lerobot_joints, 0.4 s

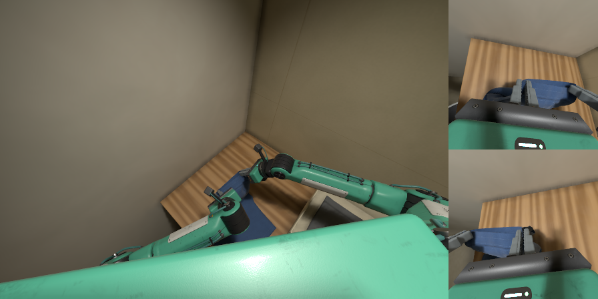R joints 26 52 -59 115 47 -42 14, 501 -155 211, 40 53 -75, 70 -70 -13, 5. L joints 16 8 -73 111 -27 -104 97, 413 -31 213, 68 17 -72, 45 -86 22, 9. Torso joints 891. Base. Head -9 52. Camera 130 -13 876, 61 -9 -79, -15 -99 0
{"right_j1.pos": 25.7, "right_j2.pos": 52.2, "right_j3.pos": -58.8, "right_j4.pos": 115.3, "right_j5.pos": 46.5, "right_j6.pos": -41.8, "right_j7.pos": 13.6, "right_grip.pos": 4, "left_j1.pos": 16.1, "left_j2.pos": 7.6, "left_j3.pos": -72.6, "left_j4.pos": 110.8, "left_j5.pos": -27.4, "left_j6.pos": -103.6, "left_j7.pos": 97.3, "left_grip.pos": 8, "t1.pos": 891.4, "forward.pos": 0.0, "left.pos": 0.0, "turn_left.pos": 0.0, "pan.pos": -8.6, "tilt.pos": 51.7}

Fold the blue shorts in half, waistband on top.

{"right_j1.pos": 26.5, "right_j2.pos": 51.2, "right_j3.pos": -58.7, "right_j4.pos": 114.9, "right_j5.pos": 46.7, "right_j6.pos": -42.7, "right_j7.pos": 13.7, "right_grip.pos": 0, "left_j1.pos": 16.5, "left_j2.pos": 8.2, "left_j3.pos": -71.9, "left_j4.pos": 111.3, "left_j5.pos": -27.0, "left_j6.pos": -103.4, "left_j7.pos": 96.7, "left_grip.pos": 4, "t1.pos": 891.4, "forward.pos": -0.1, "left.pos": 0.0, "turn_left.pos": 0.0, "pan.pos": -8.5, "tilt.pos": 51.8}
